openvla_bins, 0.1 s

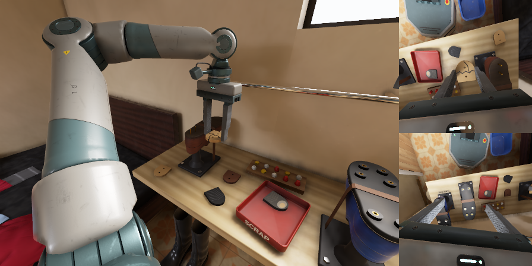R 360 -57 205, 0 90 44, -59 -35 73, 128. L 53 2 538, -1 90 45, -76 -30 58, 57. Base. Head 54 26. Camera 1210, 0 -90 -44

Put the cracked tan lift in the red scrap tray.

128 128 128 128 128 128 255 140 142 121 129 130 129 93 128 128 128 128 128
